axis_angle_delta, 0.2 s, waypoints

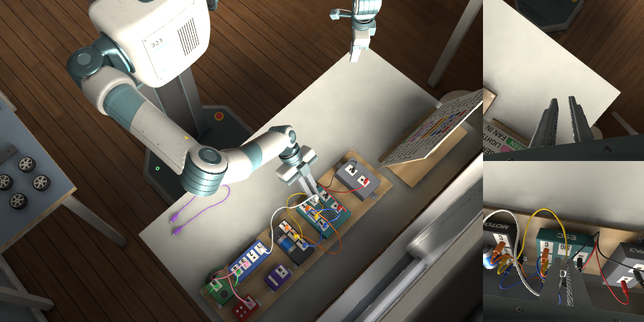R 653 57 90, 58 0 -81, 0 100 0, 12. L 426 475 212, 0 0 -100, -71 71 0, 21. Base. Camera 937 -375 1589, -33 21 -92, 68 73 -7

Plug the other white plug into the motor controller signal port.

right position: 0.0 -0.2 -0.1; rotation: -0.04 0.90 -0.42 0.1; gripper: 0.0
left position: 0.0 0.0 0.0
base: 0.0 0.0 0.0
